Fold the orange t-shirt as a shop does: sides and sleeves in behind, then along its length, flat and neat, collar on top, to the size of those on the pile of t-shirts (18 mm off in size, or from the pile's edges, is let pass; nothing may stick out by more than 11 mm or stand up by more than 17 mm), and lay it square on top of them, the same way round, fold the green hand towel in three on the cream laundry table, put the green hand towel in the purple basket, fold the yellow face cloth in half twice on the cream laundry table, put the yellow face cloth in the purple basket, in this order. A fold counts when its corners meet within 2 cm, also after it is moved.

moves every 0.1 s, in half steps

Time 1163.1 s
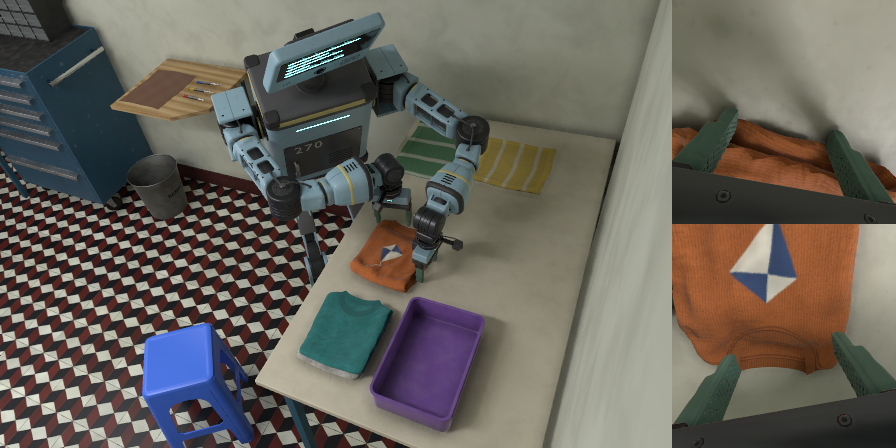C545 R500819556501600500403501524085e426760531 L523839522496600504448501415082e564764583

R471490472496468501496
R475494472496470501500
R475494472496470501495
R475496470496470501500
R475496470496470501496
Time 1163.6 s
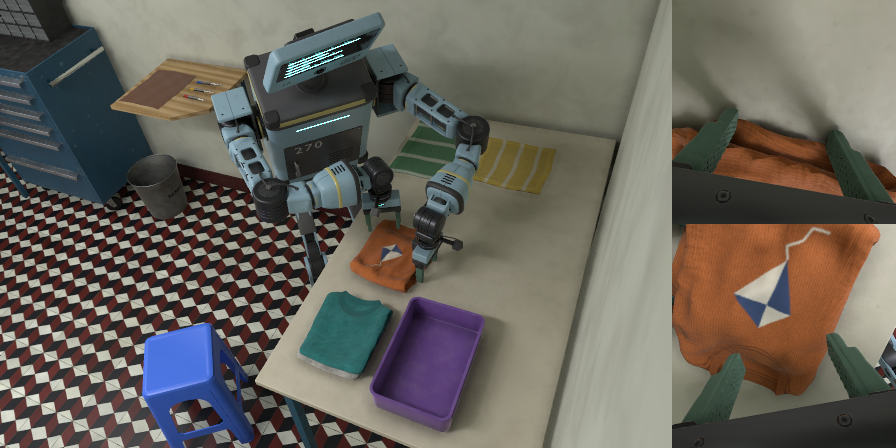C545 R493816548501600496400501495076e418757526 L523839522496600504448501415082e564764583

R477496469496470501500
R479498469496470501495
R479498469496470499500
R481498469496468499497
R482500466496470501500
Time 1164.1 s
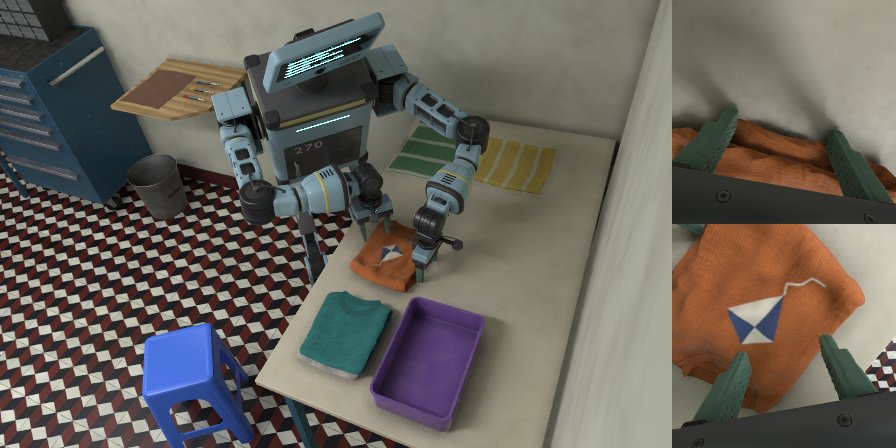C545 R487816539503600493406501466064e410754523 L523839522496600504448501415082e564764583

R484502464496470499497
R489502459495470497500
R495502454497470496497
R498502452498470498500
R504504453495470497497
